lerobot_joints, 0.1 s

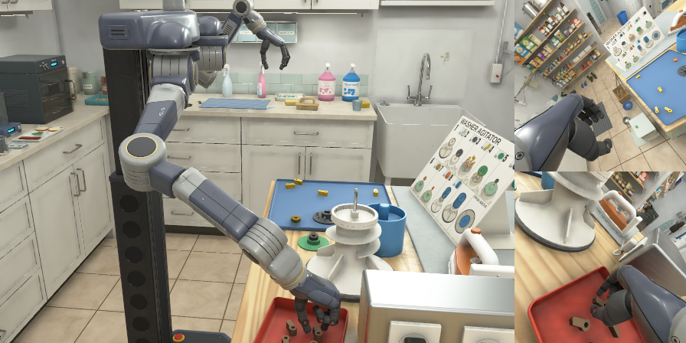R joints 85 62 -94 50 107 -50 -68, 440 -558 23, -1 0 -100, 95 30 -1, 9, tips 15 30 125, 15 64 126, 7 43 73, -10 41 65, -22 40 59. L joints 104 74 -35 116 94 -110 5, 281 420 406, 0 0 -100, -100 0 0, 40, tips 15 -19 124, 21 -74 125, 4 -75 125, -12 -75 122, -27 -77 109. Torso joints 746. Base. Camera 406 -1359 635, -10 94 -34, 99 10 0
{"right_j1.pos": 85.1, "right_j2.pos": 62.3, "right_j3.pos": -93.7, "right_j4.pos": 49.5, "right_j5.pos": 106.6, "right_j6.pos": -49.9, "right_j7.pos": -67.6, "right_grip.pos": 10, "right_thumb_x.pos": 15.0, "right_thumb_y.pos": 29.5, "right_thumb_z.pos": 124.6, "right_index_x.pos": 15.0, "right_index_y.pos": 64.2, "right_index_z.pos": 125.9, "right_middle_x.pos": 6.6, "right_middle_y.pos": 43.2, "right_middle_z.pos": 73.1, "right_ring_x.pos": -10.1, "right_ring_y.pos": 41.2, "right_ring_z.pos": 65.1, "right_little_x.pos": -21.6, "right_little_y.pos": 39.5, "right_little_z.pos": 58.5, "left_j1.pos": 103.6, "left_j2.pos": 73.5, "left_j3.pos": -34.6, "left_j4.pos": 116.3, "left_j5.pos": 94.0, "left_j6.pos": -109.6, "left_j7.pos": 5.4, "left_grip.pos": 42, "left_thumb_x.pos": 15.2, "left_thumb_y.pos": -19.5, "left_thumb_z.pos": 123.9, "left_index_x.pos": 21.0, "left_index_y.pos": -74.2, "left_index_z.pos": 125.1, "left_middle_x.pos": 4.1, "left_middle_y.pos": -74.6, "left_middle_z.pos": 125.2, "left_ring_x.pos": -12.4, "left_ring_y.pos": -74.9, "left_ring_z.pos": 121.7, "left_little_x.pos": -27.4, "left_little_y.pos": -77.3, "left_little_z.pos": 109.5, "t1.pos": 745.6, "forward.pos": 0.0, "left.pos": 0.0, "turn_left.pos": 0.0}

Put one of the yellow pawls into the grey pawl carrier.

{"right_j1.pos": 86.3, "right_j2.pos": 63.8, "right_j3.pos": -93.7, "right_j4.pos": 52.4, "right_j5.pos": 105.7, "right_j6.pos": -50.7, "right_j7.pos": -65.0, "right_grip.pos": 10, "right_thumb_x.pos": 15.2, "right_thumb_y.pos": 30.2, "right_thumb_z.pos": 124.7, "right_index_x.pos": 14.8, "right_index_y.pos": 64.0, "right_index_z.pos": 125.8, "right_middle_x.pos": 5.7, "right_middle_y.pos": 43.2, "right_middle_z.pos": 74.0, "right_ring_x.pos": -10.2, "right_ring_y.pos": 40.2, "right_ring_z.pos": 65.5, "right_little_x.pos": -21.5, "right_little_y.pos": 39.6, "right_little_z.pos": 58.4, "left_j1.pos": 103.7, "left_j2.pos": 73.5, "left_j3.pos": -34.6, "left_j4.pos": 116.3, "left_j5.pos": 94.0, "left_j6.pos": -109.6, "left_j7.pos": 5.3, "left_grip.pos": 42, "left_thumb_x.pos": 15.3, "left_thumb_y.pos": -19.2, "left_thumb_z.pos": 124.0, "left_index_x.pos": 21.0, "left_index_y.pos": -73.4, "left_index_z.pos": 125.4, "left_middle_x.pos": 4.1, "left_middle_y.pos": -75.2, "left_middle_z.pos": 124.9, "left_ring_x.pos": -12.4, "left_ring_y.pos": -74.7, "left_ring_z.pos": 121.7, "left_little_x.pos": -27.2, "left_little_y.pos": -77.7, "left_little_z.pos": 109.4, "t1.pos": 745.6, "forward.pos": 0.0, "left.pos": 0.0, "turn_left.pos": 0.0}
